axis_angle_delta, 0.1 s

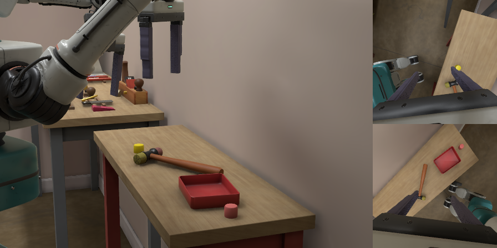R 428 -206 273, 0 0 -100, -99 -12 0, 107. L 449 53 189, -4 12 -99, 99 -11 -6, 106. Base. Camera -563 -1091 442, 76 62 -22, 63 -77 0

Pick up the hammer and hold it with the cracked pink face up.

right position: 0.4 -0.1 -0.1; rotation: 0.00 0.00 -1.00 9.5; gripper: 10.3
left position: 0.2 -1.0 -0.5; rotation: 0.09 -0.05 0.99 9.6; gripper: 10.2
base: 0.0 0.0 0.0
